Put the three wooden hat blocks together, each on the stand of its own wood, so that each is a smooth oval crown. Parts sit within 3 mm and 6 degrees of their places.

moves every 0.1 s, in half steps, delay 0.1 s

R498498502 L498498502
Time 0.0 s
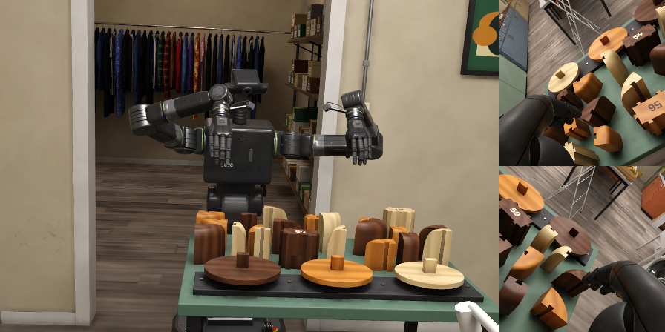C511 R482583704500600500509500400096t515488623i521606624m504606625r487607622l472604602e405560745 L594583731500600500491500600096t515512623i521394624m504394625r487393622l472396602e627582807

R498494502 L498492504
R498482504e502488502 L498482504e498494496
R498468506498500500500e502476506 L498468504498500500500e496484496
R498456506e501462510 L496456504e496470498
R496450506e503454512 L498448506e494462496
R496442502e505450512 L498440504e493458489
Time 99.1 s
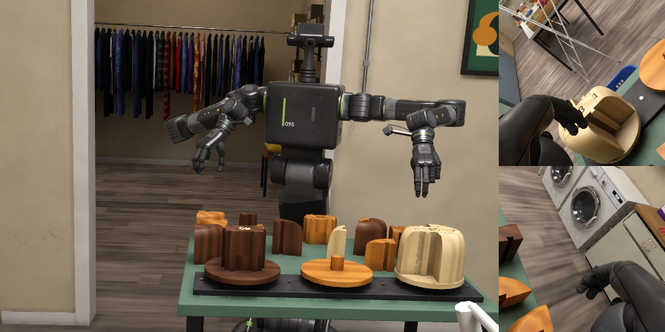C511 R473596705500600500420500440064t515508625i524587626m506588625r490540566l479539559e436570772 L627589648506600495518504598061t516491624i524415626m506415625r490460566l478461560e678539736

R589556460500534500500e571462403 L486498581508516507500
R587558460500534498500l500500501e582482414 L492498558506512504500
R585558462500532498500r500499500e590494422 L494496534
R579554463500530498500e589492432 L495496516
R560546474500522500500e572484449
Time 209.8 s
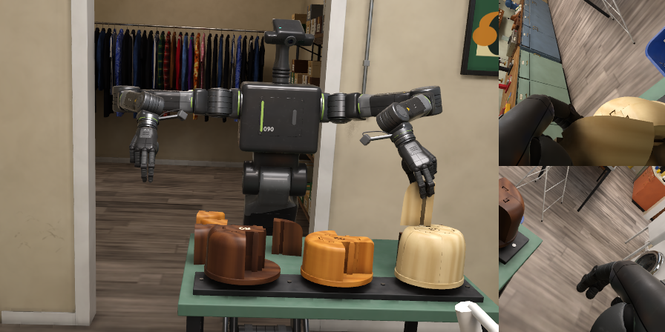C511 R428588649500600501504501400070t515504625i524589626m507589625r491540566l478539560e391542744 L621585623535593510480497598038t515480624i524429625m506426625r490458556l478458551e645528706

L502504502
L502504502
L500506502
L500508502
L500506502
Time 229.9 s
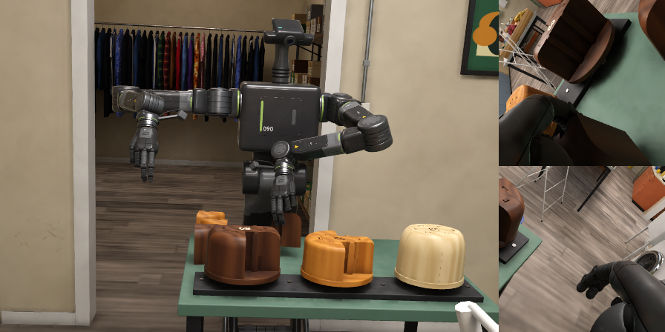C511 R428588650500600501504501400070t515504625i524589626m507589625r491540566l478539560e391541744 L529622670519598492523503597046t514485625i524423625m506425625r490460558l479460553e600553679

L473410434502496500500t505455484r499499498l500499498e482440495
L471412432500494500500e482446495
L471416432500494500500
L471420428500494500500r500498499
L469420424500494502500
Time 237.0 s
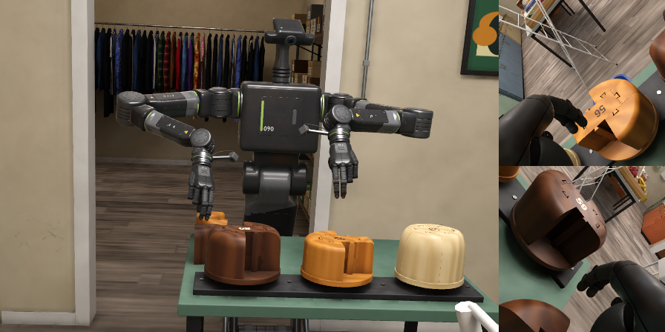C511 R469616649486599493525496403074t515503625i524591626m507592625r491540566l478539560e401547713 L569590639510599498503501600067t515494625i524412625m506412625r490460566l479461560e636545695

L616490536502496504500
R500498502 L616488536502496506500
L616492536
L616494534502496504500
L616496534502496504500
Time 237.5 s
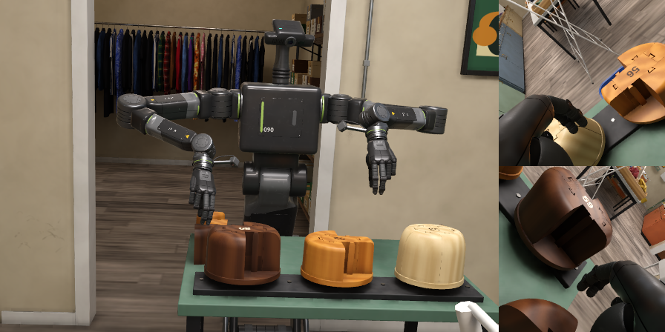C511 R469618649486599492525496403074t515503625i524591626m507592625r491540566l478539560e402549712 L598588647506600499500501600067t515494625i524412625m506412625r490460566l479461560e656544719

L616498536502496506500e538490609
L616498536
L612498536500496504500
L604500533500496504500
L588498526500496504500
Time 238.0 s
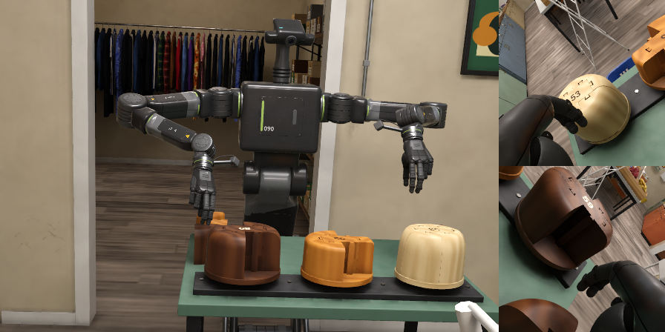C511 R469618649486599492525496403074t515503625i524591626m507592625r491540566l478539560e402548712 L627588656502600500496500600067t515494625i524412625m506412625r490460566l479461560e665543746

L565496519
R498500500 L537498511
hold
hold
hold
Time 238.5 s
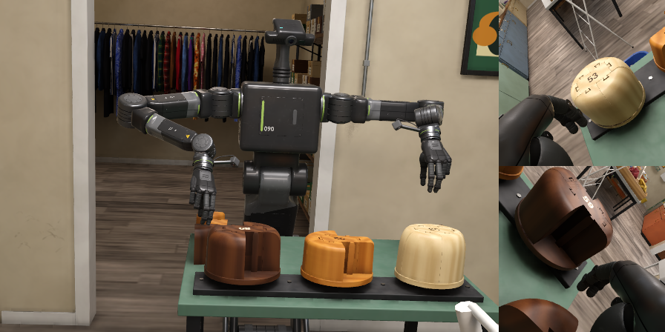C511 R469618649486599492525496403074t515503625i524591626m507592625r491540566l478539560e402548712 L639588660500600500495500600067t515494625i524412625m506412625r490460566l479461560e666542758

hold
L498498502500500502500
hold
R498498500 L500498500
R496500500 L500498500
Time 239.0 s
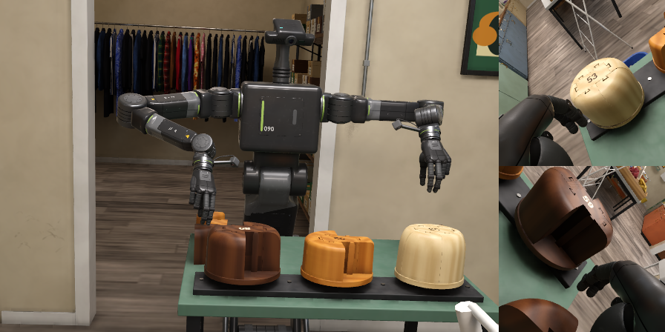C511 R469619649486599492525496403074t515503625i524591626m507592625r491540566l478539560e402548712 L638588660499600500495500600067t515494625i524412625m506412625r490460566l479461560e666542758

hold
R496500500
hold
hold
R500522500
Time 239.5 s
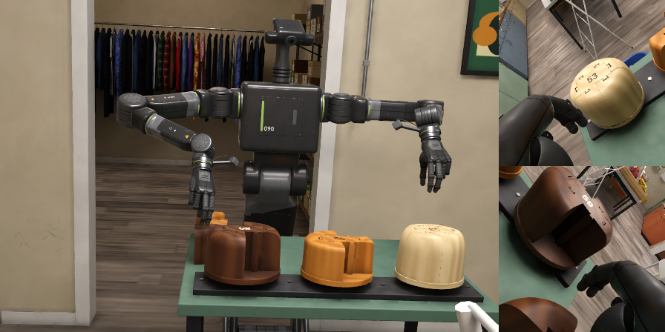C511 R469619649486599492525496403074t515503625i524591626m507592625r491540566l478539560e402548712 L638588660499600500495500600067t515494625i524412625m506412625r490460566l479461560e666542758

R500544500t500502500i500498500m499497500
R500564500t500504500i500496500m499495500
R500562500e511522487
R500552500t500504500i500496500m500495500
R500534500t500504500i500496500m500495500
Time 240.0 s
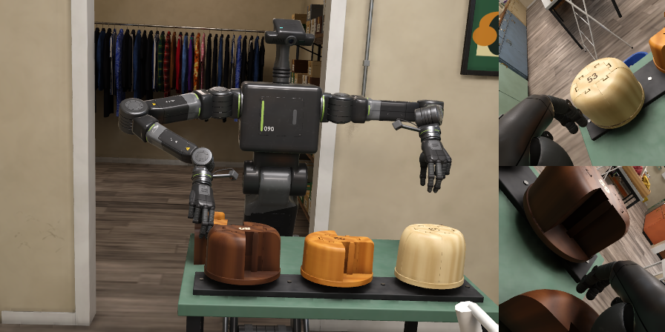C511 R469631649486599492525496403066t515506625i524587626m506587625r491540566l478539560e404553710 L638588660499600500495500600067t515494625i524412625m506412625r490460566l479461560e666542758

Ri500496500m500495500
R498504502t500504500i500496500m500495500
Rt500504500i500496500m500495500
Rt500504500i500495500m500495500
Rt500499500i500495500m501500500
